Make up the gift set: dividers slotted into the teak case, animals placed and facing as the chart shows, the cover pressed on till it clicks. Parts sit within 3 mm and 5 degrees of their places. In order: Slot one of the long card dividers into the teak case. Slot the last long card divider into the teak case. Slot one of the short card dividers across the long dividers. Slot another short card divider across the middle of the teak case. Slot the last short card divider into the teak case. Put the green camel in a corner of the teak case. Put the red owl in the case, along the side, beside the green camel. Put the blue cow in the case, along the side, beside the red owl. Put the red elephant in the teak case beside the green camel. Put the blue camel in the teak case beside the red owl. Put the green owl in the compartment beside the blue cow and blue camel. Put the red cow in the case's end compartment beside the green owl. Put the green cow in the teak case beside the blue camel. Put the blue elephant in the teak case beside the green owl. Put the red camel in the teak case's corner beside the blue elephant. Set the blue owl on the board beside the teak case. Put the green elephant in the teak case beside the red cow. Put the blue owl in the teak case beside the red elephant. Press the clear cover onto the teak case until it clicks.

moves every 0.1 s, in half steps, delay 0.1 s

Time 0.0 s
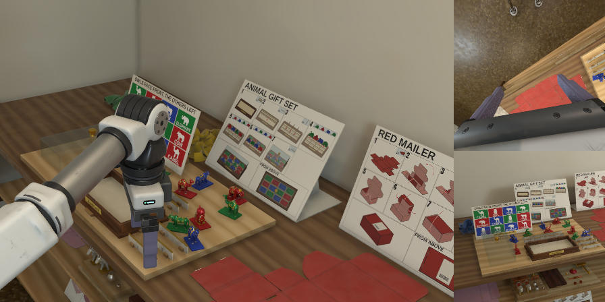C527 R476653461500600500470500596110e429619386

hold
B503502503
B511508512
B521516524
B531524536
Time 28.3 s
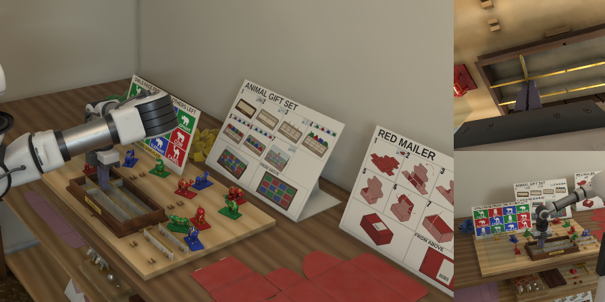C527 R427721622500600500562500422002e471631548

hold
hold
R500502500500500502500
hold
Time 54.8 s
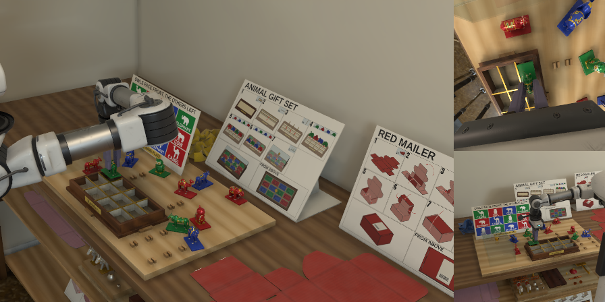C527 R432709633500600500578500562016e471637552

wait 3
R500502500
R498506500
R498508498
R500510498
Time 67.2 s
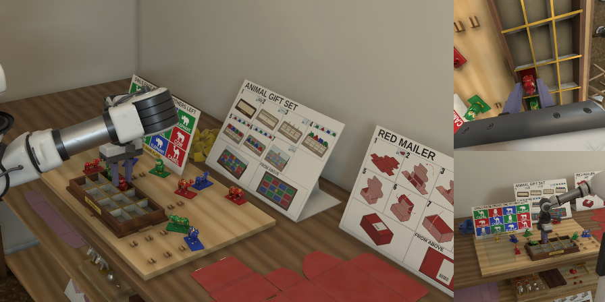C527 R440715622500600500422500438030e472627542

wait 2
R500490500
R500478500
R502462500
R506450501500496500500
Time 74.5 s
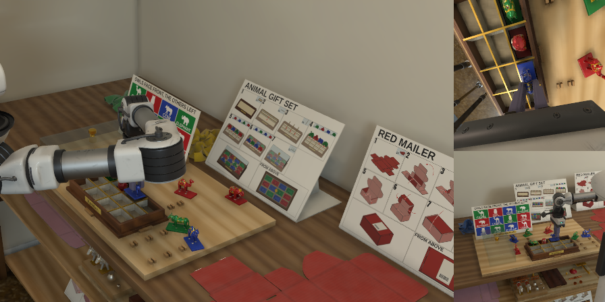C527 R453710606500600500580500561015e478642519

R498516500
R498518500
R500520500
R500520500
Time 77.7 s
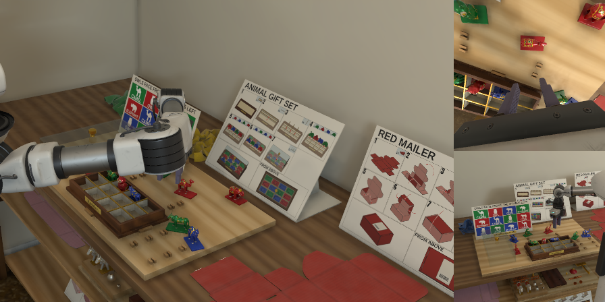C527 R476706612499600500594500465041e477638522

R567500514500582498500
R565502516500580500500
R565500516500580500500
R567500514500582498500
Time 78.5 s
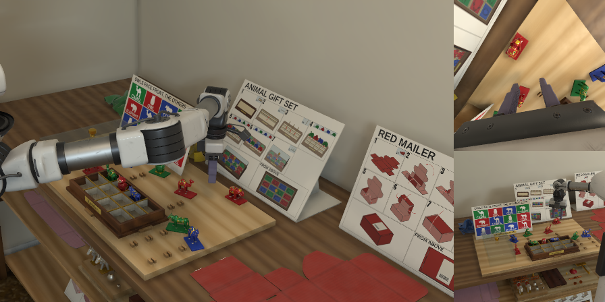C527 R505706619499600500497500400041e476639533

R563502515502576498500
R557502514500570498500
R544510511500554500500
R529520508500536500500
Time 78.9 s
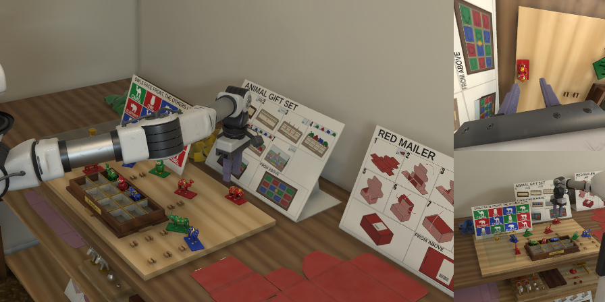C527 R518706622500600500443500418041e475641543

R515522504500520498500
R506516501
R502508500
R500504500500500500500
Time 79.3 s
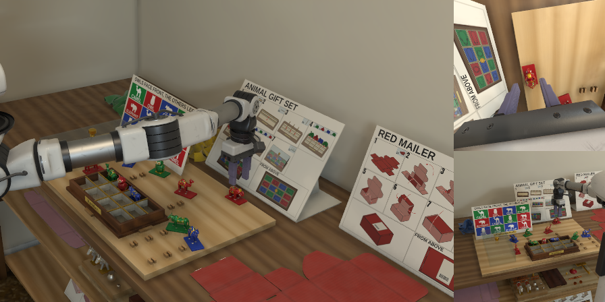C527 R523710623500600500429500430041e474644547

hold
R500500500
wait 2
R498506500500502500500
R496516501500504500500
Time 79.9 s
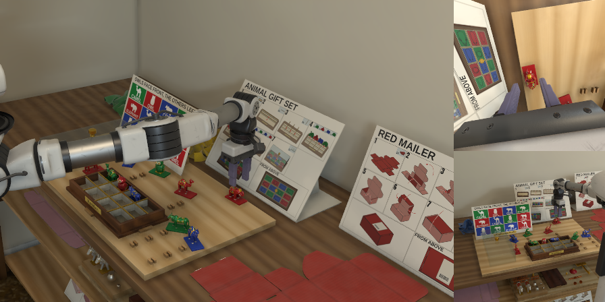C527 R523710623500600500429500430041e474644547

R496528501
R498536500
R498532500
R500520500
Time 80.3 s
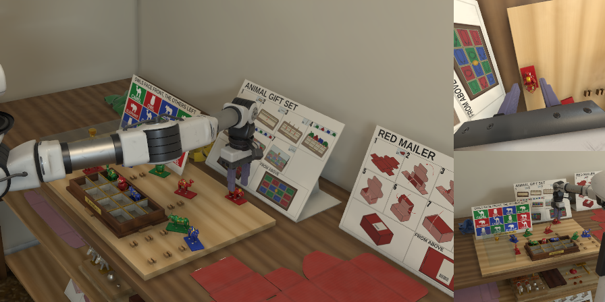C527 R522716623500600500428500431041e474647547

R500510500
hold
hold
R500500498500500500460
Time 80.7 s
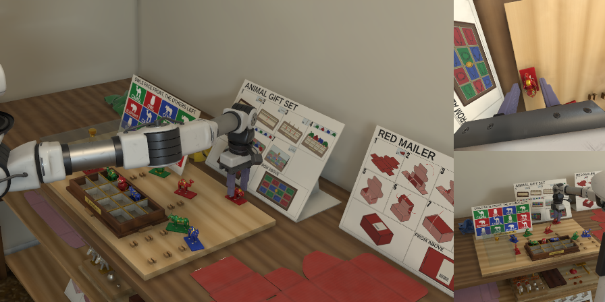C527 R522719623500600500428500431041e474648547

hold
hold
hold
hold
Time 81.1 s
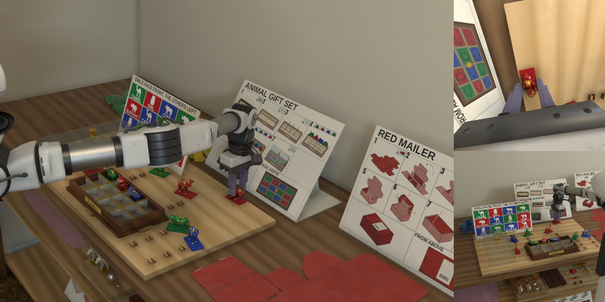C527 R522719623500600500428500431026e475648547

hold
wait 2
R500490500
R500476500
R500454500
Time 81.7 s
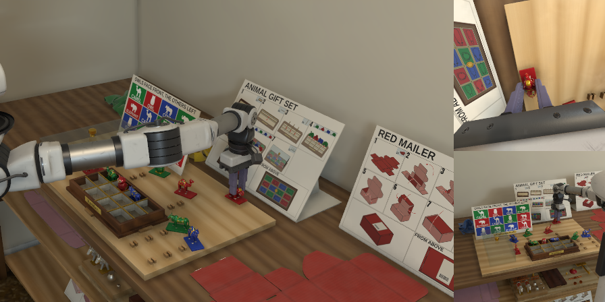C527 R522717623500600500428500431024e475648547

R500436502
R498426502
R494430501500496500500
R482446501500482500500
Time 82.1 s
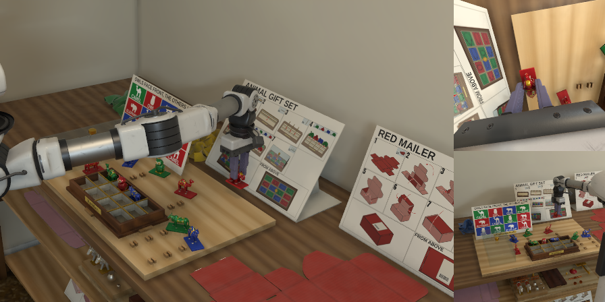C527 R522704623500600500428500431024e474642546

R464464502500466500500
R438484503500448500500
R420494506500430502500
R408500506500420502500
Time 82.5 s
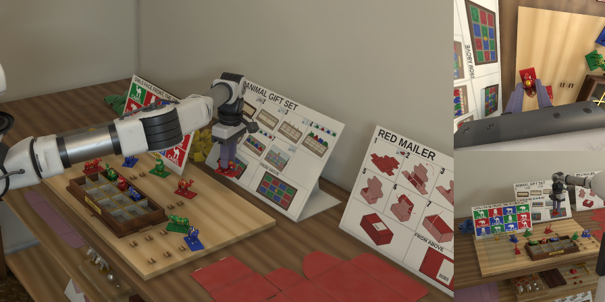C527 R511697624501600500453501412025e474636542

R404500507500416502500
R402498507500414500500
R402500507500414500500
R402500507498414502500
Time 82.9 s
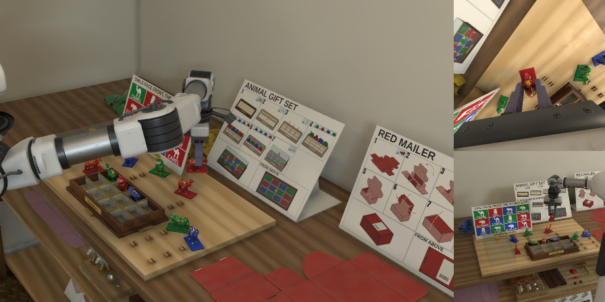C527 R491697625501600500515500401025e475633536

R402500507498416502500
R400500507500416502500
R402500505500414502500e501510508
R402498507500414500500e500512514
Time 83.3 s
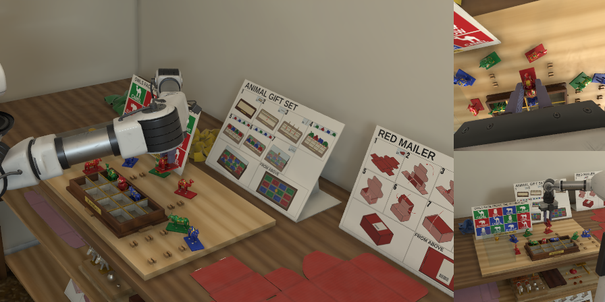C527 R469697626500600500572500430025e475633535

R402500507500414500500
R402500507500414502500
R402500507500416502500
R404498507500416500500
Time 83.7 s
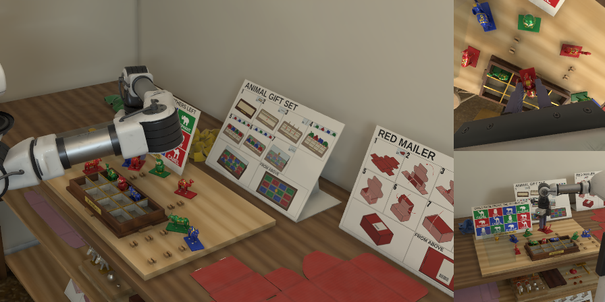C527 R448697628500600500599500488025e475635540

R404500507500416500500
R412502505500424500500
R424506504500434500500
R446518502498452502500
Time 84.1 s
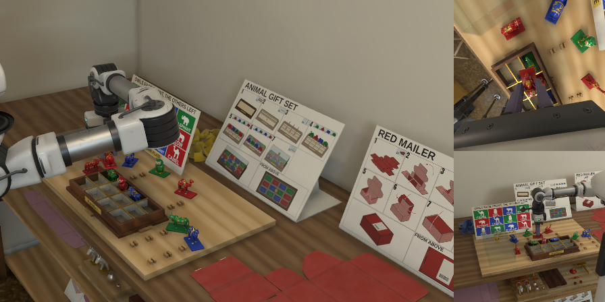C527 R428698629501600500589499546024e472636548

R468532503498472502500
R486540502500488500500
R496542499
R500532498
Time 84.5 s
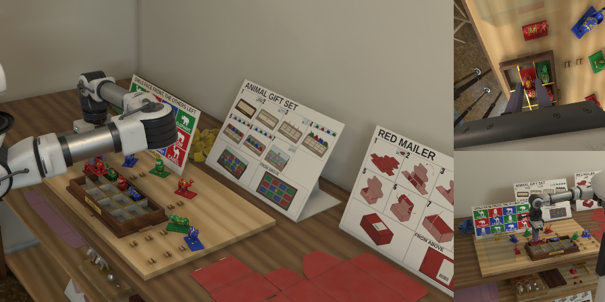C527 R422705629500600500578500562024e471640553

R500520500
hold
hold
hold
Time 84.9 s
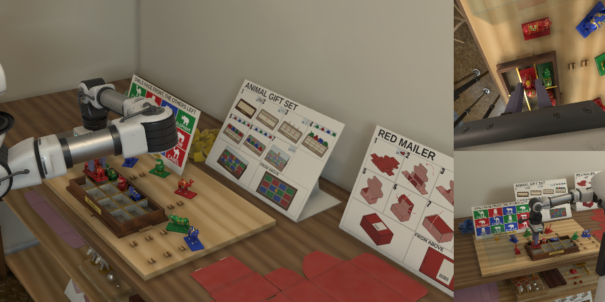C527 R422709629500600500578500562024e471642554

hold
R500500500
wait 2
R500504498
R500510498
R502512498
R500512500
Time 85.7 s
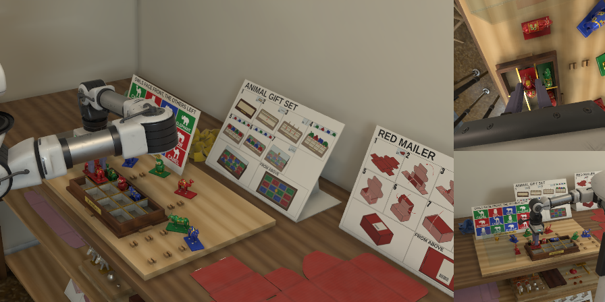C527 R422710629500600500578500562024e471643554

R500514500
R500518500
R500520500
R500520500
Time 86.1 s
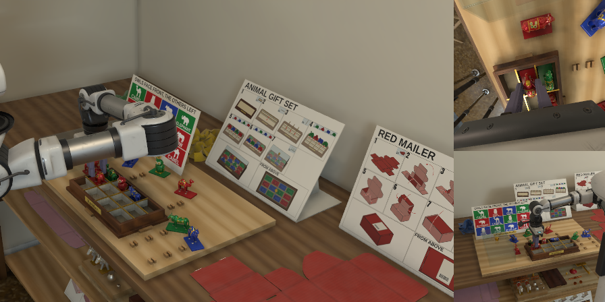C527 R422714629500600500578500562024e472644554

R500516500
R500510500
hold
hold
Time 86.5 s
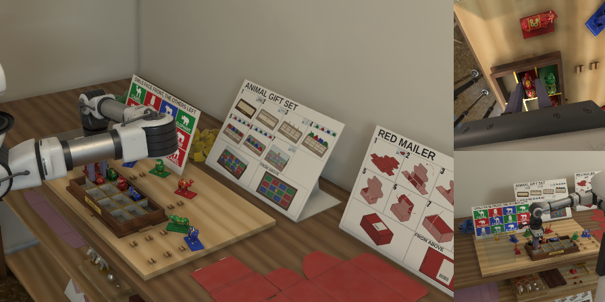C527 R422717629500600500578500562025e472646554

R500502500500500502510
R500502500500500502506
hold
hold
hold
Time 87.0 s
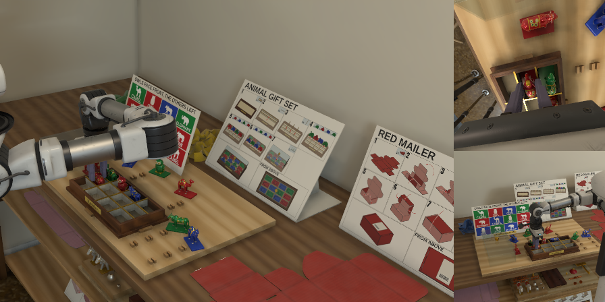C527 R422717629500600500578500562024e472646554

hold
hold
hold
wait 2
R500490500
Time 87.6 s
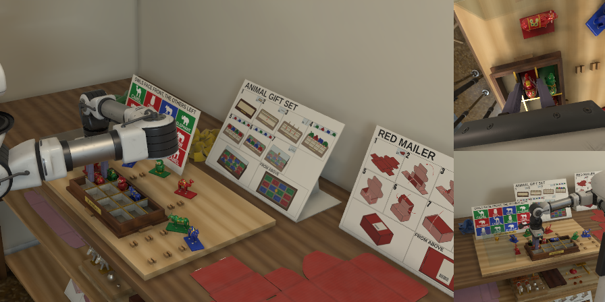C527 R422717629500600500579500562031e472646554

R500478500
R500462500
R502450498
R513450490
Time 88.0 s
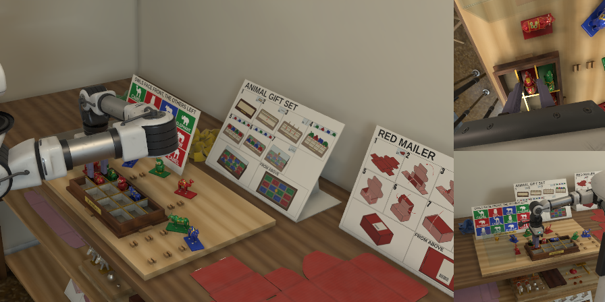C527 R422712629499600500578500562031e472644553

R527460478500502500500
R548476458500506500500e518494443
R568492441500506500500
R584498428500508500500
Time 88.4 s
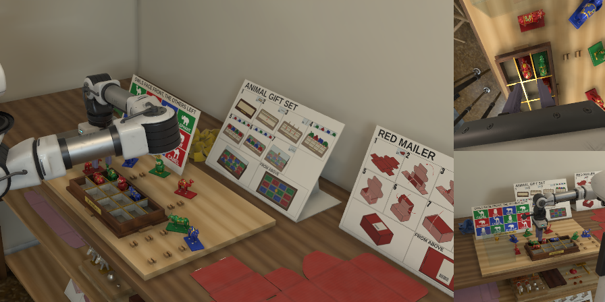C527 R428704624500600500580500560031e474640545

R591500423500510500500
R595500421500508500500
R595500419498508500500
R595500419498510500500
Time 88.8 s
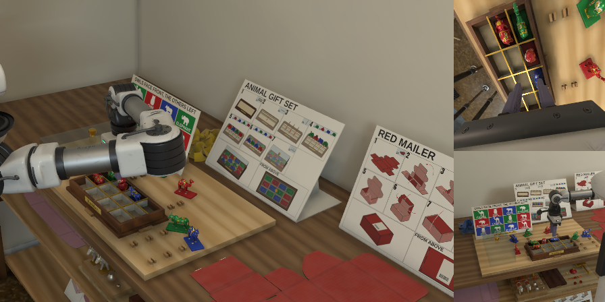C527 R447703608500600501583500556031e478640521

R595500421500510498500
R595500421500508498500
R595500419498508500500e480508412
R595500419498510500500e478510420
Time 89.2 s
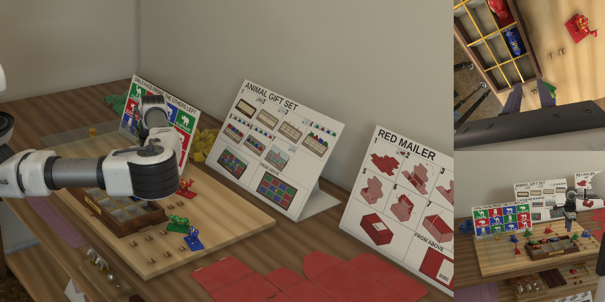C527 R468703590500600501587500550031e475641499

R593502421500510498500e478510433
R581506433500508498500
R563512446500506500500
R541524465
